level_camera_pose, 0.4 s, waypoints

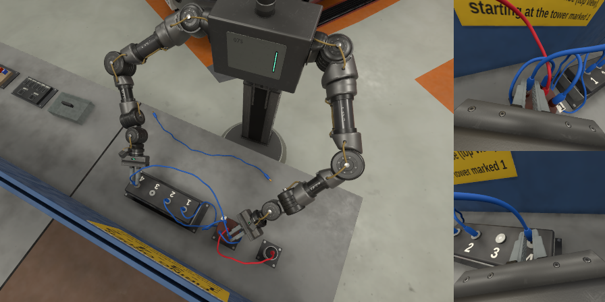R -461 1059 333, -11 50 -86, -99 0 12, 13. L -23 1053 95, -76 49 -41, -48 0 88, 13. Base. Camera 1191, -4 91 41, 100 4 0
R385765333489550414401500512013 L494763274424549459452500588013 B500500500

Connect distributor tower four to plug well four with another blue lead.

R385767333489550414401500512000 L494765274424550459452500588000
